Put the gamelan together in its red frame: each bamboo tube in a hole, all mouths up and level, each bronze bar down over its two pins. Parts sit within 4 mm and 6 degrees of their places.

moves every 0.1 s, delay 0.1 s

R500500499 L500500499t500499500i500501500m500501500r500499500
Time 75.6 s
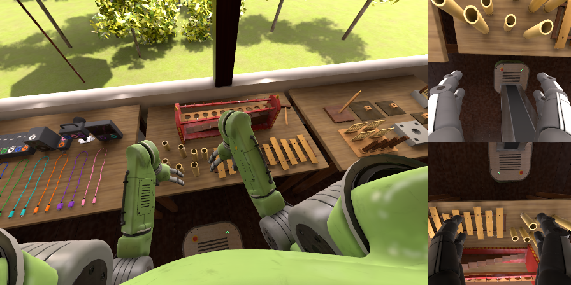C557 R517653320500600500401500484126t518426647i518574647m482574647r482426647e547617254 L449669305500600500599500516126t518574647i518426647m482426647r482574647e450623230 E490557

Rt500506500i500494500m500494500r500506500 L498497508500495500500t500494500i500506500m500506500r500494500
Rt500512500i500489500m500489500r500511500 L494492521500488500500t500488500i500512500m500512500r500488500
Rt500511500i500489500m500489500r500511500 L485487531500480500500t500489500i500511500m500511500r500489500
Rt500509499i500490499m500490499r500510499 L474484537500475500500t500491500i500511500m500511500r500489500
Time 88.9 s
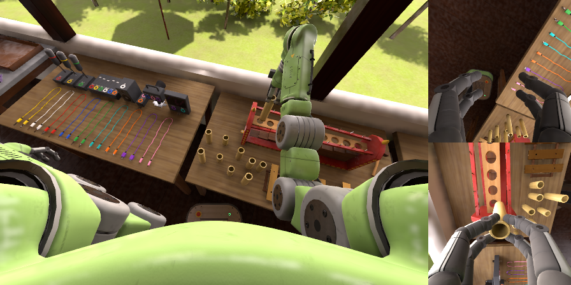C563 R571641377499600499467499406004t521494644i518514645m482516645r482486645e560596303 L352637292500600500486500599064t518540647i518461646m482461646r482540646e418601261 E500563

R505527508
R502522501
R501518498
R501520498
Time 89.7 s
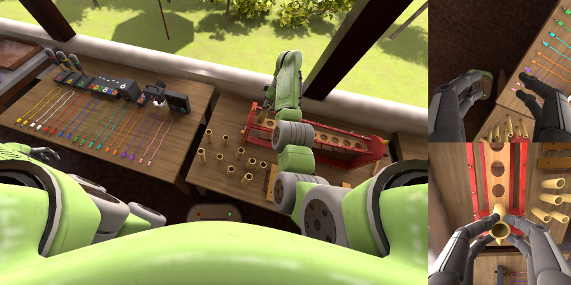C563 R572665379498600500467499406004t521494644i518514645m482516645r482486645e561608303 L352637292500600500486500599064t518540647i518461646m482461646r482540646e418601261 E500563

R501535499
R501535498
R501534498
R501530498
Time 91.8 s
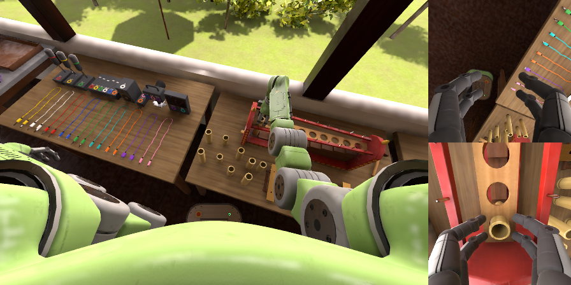C563 R572687379498600500467500406045t518469647i518530646m482530647r482470647e561615303 L352637292500600500486500599064t518540647i518461646m482461646r482540646e418601261 E500563

R500483499
R500472497500501500500
R497461491500504500500
R492457483500507500500
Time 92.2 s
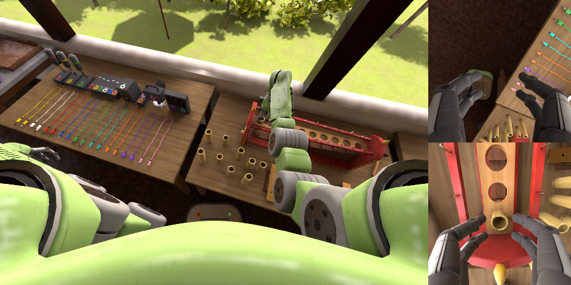C563 R572676378499600501464500407045t518469647i518530646m482530647r482470647e560614301 L352637292500600500486500599064t518540647i518461646m482461646r482540646e418601261 E500563

R486463474499512500500
R480476466499516501500
R474489461499520501500
R469497458499522500500
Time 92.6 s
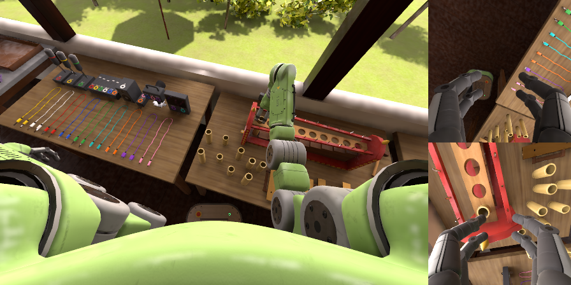C563 R563665365498600502444501417045t518469647i518530646m482530647r482470647e556617289 L352637292500600500486500599064t518540647i518461646m482461646r482540646e418601261 E500563

R465502459498523500500e486511464 Le500501501
R463505461498523500500
R460507464498523500500
R458509466499523501500
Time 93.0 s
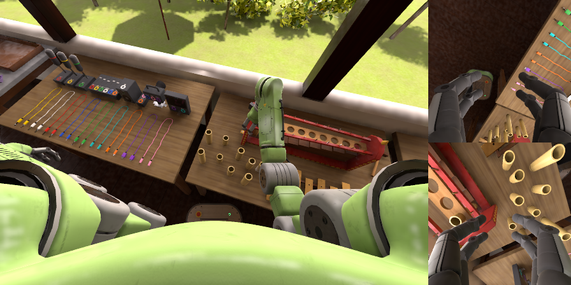C563 R547667349500600501420500441045t518469647i518530646m482530647r482470647e550624274 L352638292500600500486500599064t518540647i518461646m482461646r482540646e418602261 E500563

R456509469499523501500
R454510473499523500500
R452509477499523500500
R451510481499523501500
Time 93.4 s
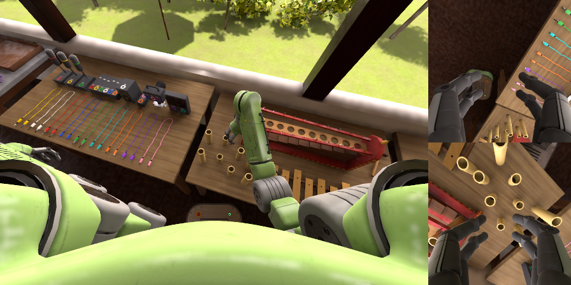C563 R526671338500600501404501472045t518469647i518530646m482530647r482470647e545629266 L352638292500600500486500599064t518540647i518461646m482461646r482540646e418602262 E500563

R450510485499523501500
R450510488499522501500
R450512491500522501500
R450515494500522501500
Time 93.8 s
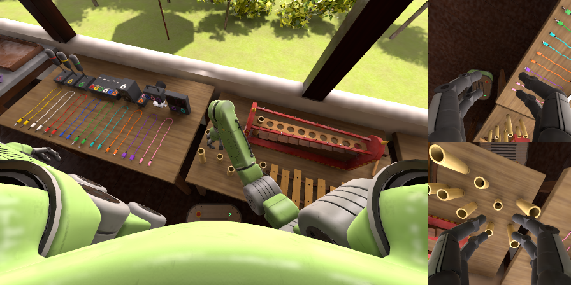C563 R504676333501600500400501505045t518469647i518530646m482530647r482470647e539633267 L352638292500600500486500599064t518540647i518461646m482461646r482540646e418602261 E500563

R453519497500520501500
R458523499500518501500
R472524500500512501500
R486521500500506501500
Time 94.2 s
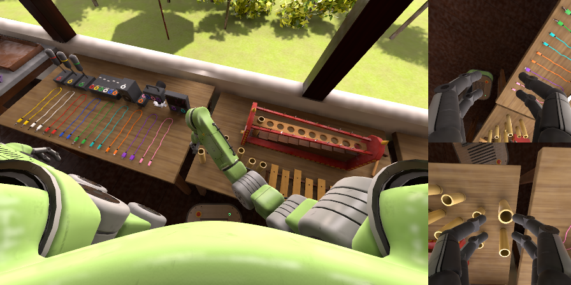C563 R487685333501600500405501531045t518469647i518530646m482530647r482470647e531635272 L353638292500600500486500599064t518540647i518461646m482461646r482540646e419602261 E500563

R496512500
hold
hold
hold
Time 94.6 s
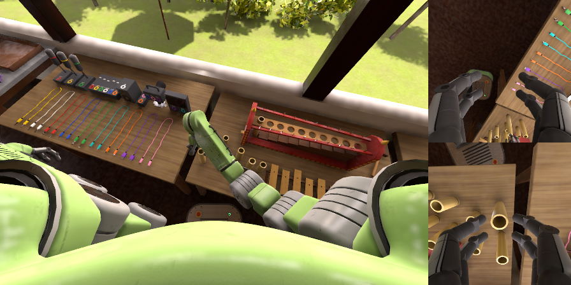C563 R485688333500600500405500533045t518469647i518530646m482530647r482470647e531636272 L353638292500600500486500599064t518540647i518461646m482461646r482540646e419602261 E500563

R501508499t500503500i500497500m500497500r500503500
R500517499t500505500i500495500m500495500r500505500
R501518499t500505500m500495500r500505500
R501514498t500505500i500495500m500495500r500505500
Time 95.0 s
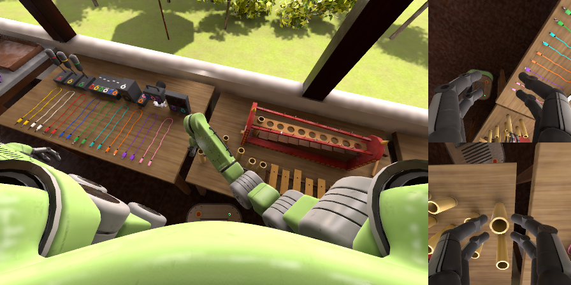C563 R485694333501600499405501532036t518474647i518526646m482526647r482474647e531637271 L353638292500600500486500599064t518540647i518461646m482461646r482540646e419602261 E500563

R501508499t500505500i500495500m500495500r500505500
Rt500505500i500495500m500495500r500505500
R501499499t500505500i500495500m500495500r500505500
Rt500505500i500495500m500495500r500505500
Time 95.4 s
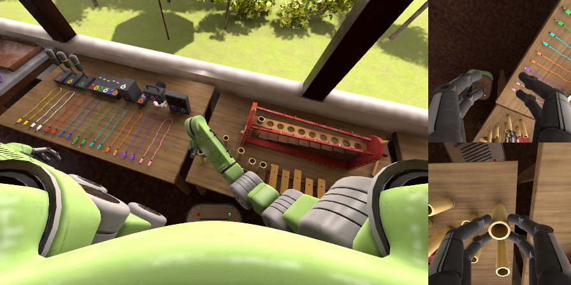C563 R485696333500600500405500532024t518480647i518521646m482520647r482480647e531638271 L353638292500600500486500599064t518540647i518461646m482461646r482540646e419602261 E500563

Rt500505500i500495500m500495500r500505500
Rt500505500i500495500m500495500r500505500
Rt500499500i500495500m500500499r500501500
R502497499t500508497i500488496m500487495r500512495
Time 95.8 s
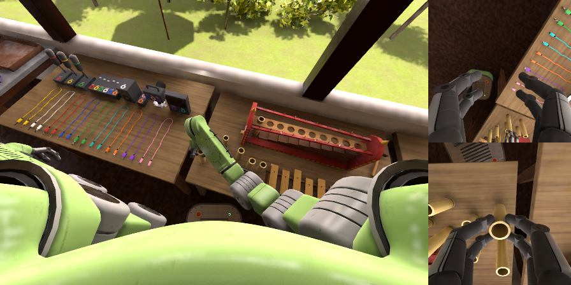C563 R485696333500600500405500532017t518483647i518517647m482518647r482483647e531638271 L353638292500600500486500599064t518540647i518461646m482461646r482540646e419602261 E500563

R505486500t500517492i500477489m500475488r500525488
R510473502t500525487i500469482m500467482r500534481
R520464504500501500500t500523488r500532483
R530459507
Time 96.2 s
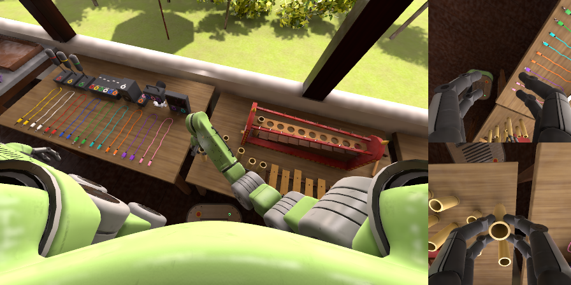C563 R490686334500600500406500533012t519486645i518514646m482515645r482486646e533636271 L353638292500600500486500599064t518540647i518461646m482461646r482540646e419602261 E500563

R536459508t499521490m500469484
R539461509
R541463510
R543465510
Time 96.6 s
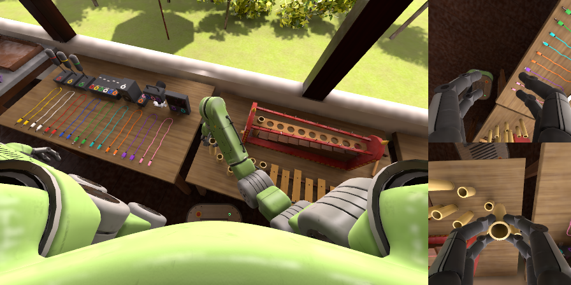C563 R506669338499600500406499533012t519486645i518514646m482514646r482486646e538631272 L353638292500600500486500599064t518540647i518461646m482461646r482540646e418602261 E500563

R543466510
R544466511
R546468511
R547470511
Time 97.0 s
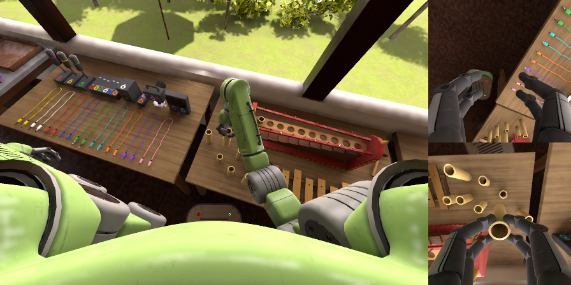C563 R524655343500600500406500533012t519486645i518514646m482514646r482486646e543620273 L352638292500600500486500599064t518540647i518461646m482461646r482540646e418602261 E500563

R547471511
R548473511
R549476511
R550478512
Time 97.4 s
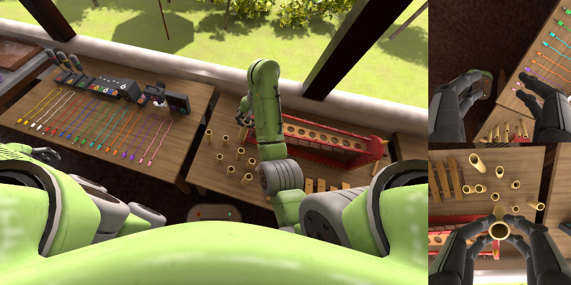C563 R545643348500600500406500533012t519486645i518514646m482514646r482486646e549609276 L352638292500600500486500599064t518540647i518461646m482461646r482540646e418602261 E500563

R551482513
R552486513
R552492512
R550497511
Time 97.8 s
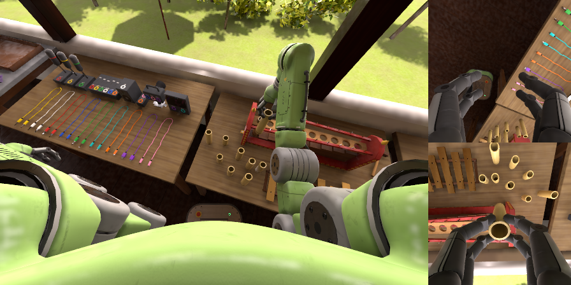C563 R567638353500600499406500533012t519486645i518514646m482514646r482486646e557602282 L352638292500600500486500599064t518540647i518461646m482461646r482540646e418602261 E500563

R540501509
R528503506
R514503502i501470483m501470484r501531483
Ri501470483m501470484r501531483
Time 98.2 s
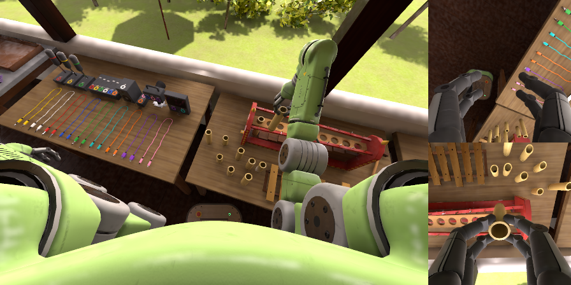C563 R579639356500600499406500533012t519486645i518514646m482514646r482486646e561602286 L352638292500600500486500599064t518540647i518461646m482461646r482540646e418602261 E500563

Ri501470483m501470484r501531483
Ri501470483m501470484r501531483
Ri501470483m501470484r501531483
Ri501470483m501470484r501531483
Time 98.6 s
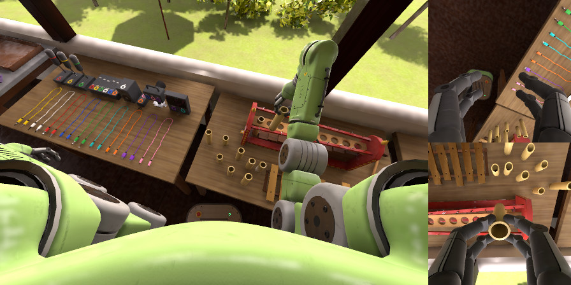C563 R580639356500600500406500533012t519486645i518514646m482514645r482486646e562602286 L352638292500600500486500599064t518540647i518461646m482461646r482540646e418602261 E500563

R501500500i502470482m502470484r502531483
Ri502470482m502470484r502531483
Ri502470483m502470484r502531483
Ri502470483m502470484r502531483
Ri502470483m502470484r502531483
Rt498521489i502470483m502470484r502531483
R503499507i502470483m502470484r502531483
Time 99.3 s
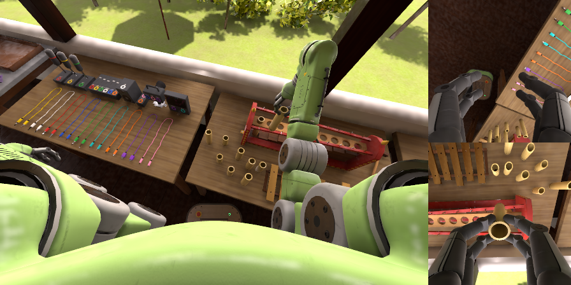C563 R580639356500600500406500533012t519486645i518514645m482514645r482486646e562603286 L352638292500600500486500599064t518540647i518461646m482461646r482540646e418602261 E500563

R508500522i502470483m502470484r502531483e506492523
R512506534i502470483m502470484r502530483e509488532
R514517541500500500500i502470483m502470484r502530483
R512527534500500500500i502470483m502470484r502531483
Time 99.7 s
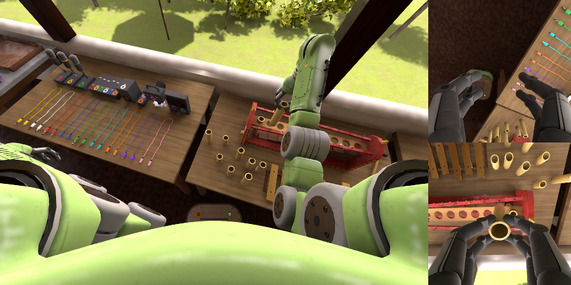C563 R584642370500600498406501533012t519486645i518514645m482514646r482486646e565599299 L352638292500600500486500599064t518540647i518461646m482461646r482540646e418602261 E500563

R508533519i502470483m502470485r502530484
R504530506i502470483m502470485r502530484
R501521499i502470483m502470484r502530483
R500518497i502470483m502470484r502530484
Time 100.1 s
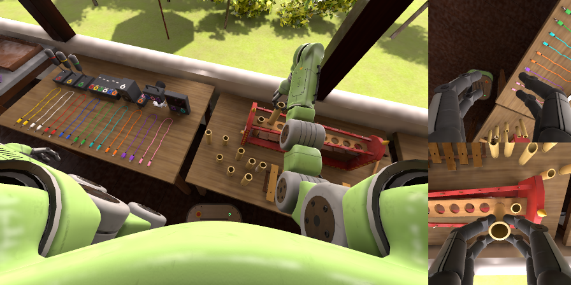C563 R586655375500600498406501533012t519486645i518514645m482514646r482486646e566605302 L352638291500600500486500599064t518540647i518461646m482461646r482540646e418601260 E500563

R500521498i502470483m502470484r502530484
R500527500i502470483m502470484r502530484
R501531500i502470483m502470484r502530484
R501533499i502470483m502470484r502530484
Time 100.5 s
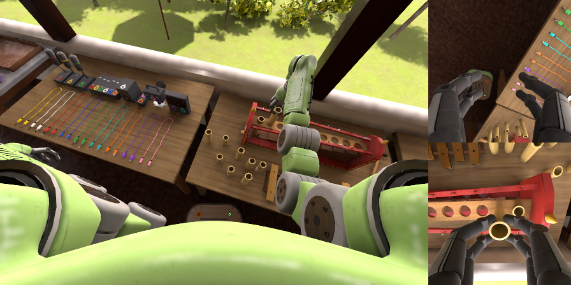C563 R586666375500600498406501533012t519486645i518514645m482514646r482486646e566611302 L352638292500600500486500599064t518540647i518461646m482461646r482540646e418602261 E500563

R501533499i502470483m502470484r502530484
R500533498i502470483m502470484r502530484
R500533498i502470483m503470484r503530483
R501530498i503470483m503470484r503530484
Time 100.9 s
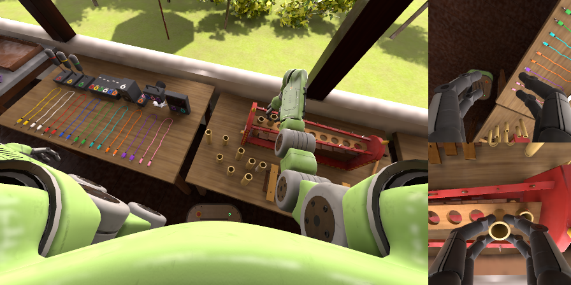C563 R586681375500600498406501533012t519486645i518514645m482514646r482486646e566616301 L352638292500600500486500599064t518540647i518461646m482461646r482540646e418602261 E500563

R501526499i503470483m503470484r503530484
R501518499i503470483m503470484r503530484
Ri503470482m503470484r503530483
R500501498t498521490i503470483m503470484r503530483
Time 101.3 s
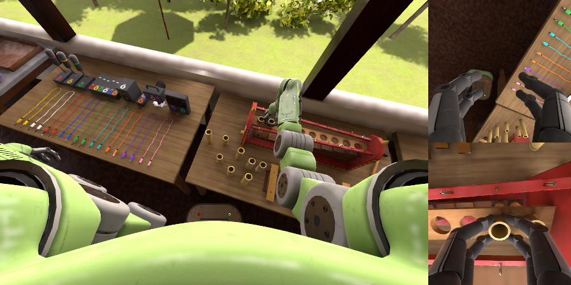C563 R586689375500600499406501533012t519486645i518514645m482514646r482486646e566618301 L352638292500600500486500599064t518540647i518461646m482461646r482540646e418602261 E500563

Ri503470483m503470484r503530483
R500501499500500501500i503470483m503470484r503530484
Ri503470483m503470484r503530484
Ri503470483m503470484r503530484
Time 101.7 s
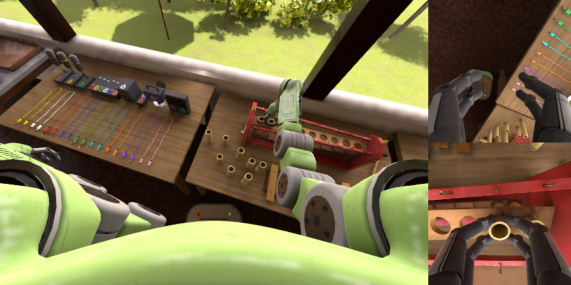C563 R586689375500600499406500533012t519486645i518514645m482514646r482486646e567617302 L352638292500600500486500599064t518540647i518461646m482461646r482540646e418602261 E500563

R501500499500500500500i503470483m503470484r503530484
Ri503470483m503470484r503530484
Ri503470483m503470484r503530484
Ri503470483m503470484r503530484
Rt499513494i502481491m502481492r502519491
R500501498t500502499i500496499m500496499r500504499
Rt500499500i500501500m500501500r500499500
Rt500499500i500501500m500501500r500499500
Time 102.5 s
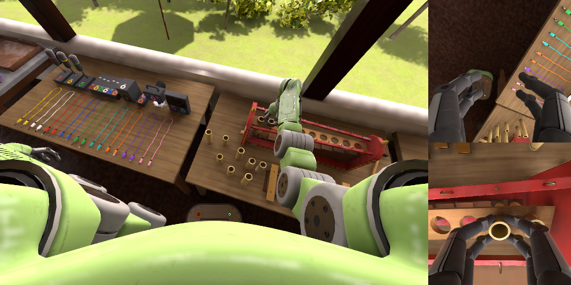C563 R586689375500600499406500533014t519485646i518515646m482516646r482484646e566617302 L352638292500600500486500599064t518540647i518461646m482461646r482540646e418602261 E500563

Rt500499500i500501500m500501500r500499500
Rt500498500i500502500m500502500r500498500
Rt499492500i500507500m500508500r500493500
Rt499485500i500514500m500514500r500486500
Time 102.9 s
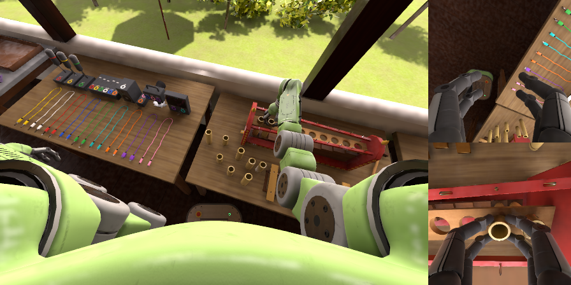C563 R586689375500600499406500533022t519481646i518519646m482520646r482481646e566618301 L352638292500600500486500599064t518540647i518461646m482461646r482540646e418602261 E500563

Rt499488500r500488500
Rt500495500i500507500m500506500r500494500
hold
R500500499m500501500
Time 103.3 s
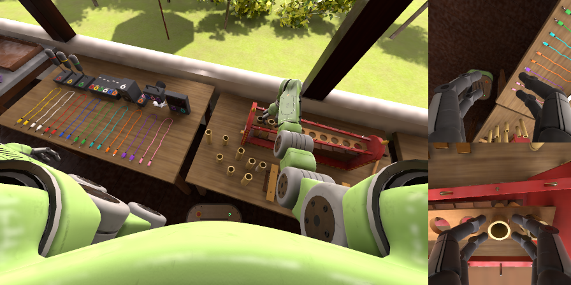C563 R586689375500600499406500533043t518470646i518529646m482529646r482470646e566618301 L352638292500600500486500599064t518540647i518461646m482461646r482540646e418602261 E500563

Rt500500501i500502501
hold
R500499499
R500497499
R500490499m500502501
R499479499i500502500
R496470496i500500499m500500501
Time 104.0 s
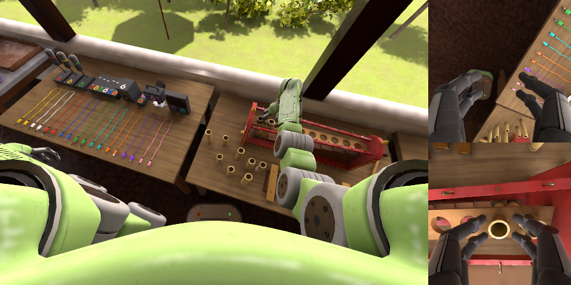C563 R586686375500600499406500533045t518470647i518531647m482531647r482470646e566617301 L352638292500600500486500599064t518540647i518461646m482461646r482540646e418602261 E500563

R488461492i500499500m500499500
R478461485m500499499
R468468479
R462478473
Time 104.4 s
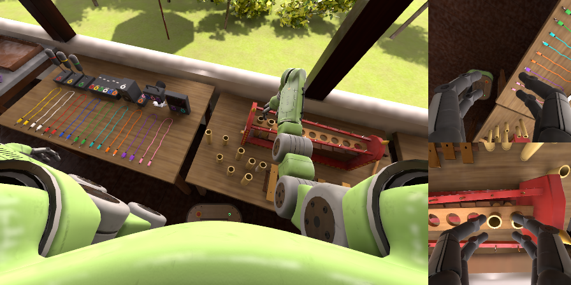C563 R579671371500600500406500533044t518470647i518530647m482530647r482470646e561617295 L352638292500600500486500599064t518540647i518461646m482461646r482540646e418602261 E500563

R460488468
R461496464
R464502461
R468505458
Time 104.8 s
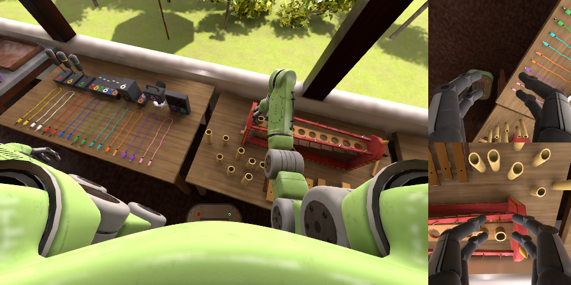C563 R562666357500600500406500533044t518470647i518530647m482530646r482470646e554622281 L352638292500600500486500599064t518540647i518461646m482461646r482540646e418602261 E500563

R473508455
R477510453
R481512451
R486514449500500500500
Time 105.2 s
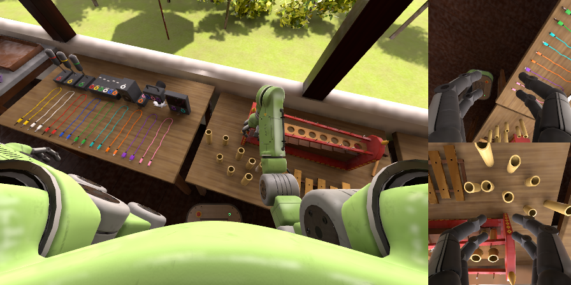C563 R550670339500600500406500533044t518470647i518530647m482530646r482470646e551628262 L352638292500600500486500599064t518540647i518461646m482461646r482540646e418602261 E500563

R491515448
R495516448e503506449
R499519449e504503449
R501522452
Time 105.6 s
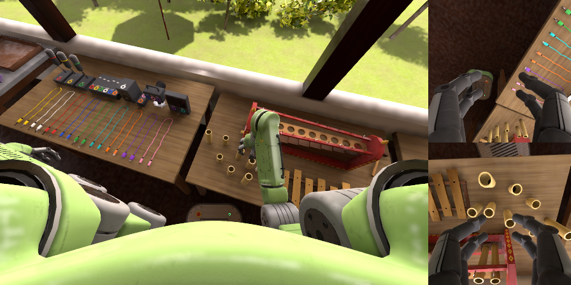C563 R545676317500600501406500533044t518470647i518530647m482530646r482470646e551632239 L352638292500600500486500599064t518540647i518461646m482461646r482540646e418602262 E500563

R504526456
R505528464
R504527478
R503520490
